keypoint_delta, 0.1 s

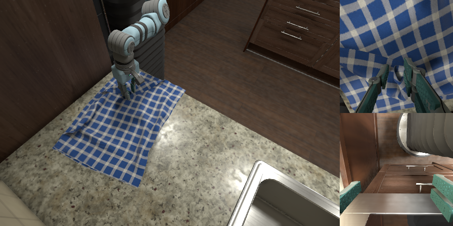R -544 651 1009, 0 100 0, 82 0 -57, 120. L -141 593 473, -5 100 2, -68 -2 -73, 28. Camera 1527, 3 85 53, 100 -3 0

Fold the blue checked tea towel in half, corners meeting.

L500500500507501507493500492
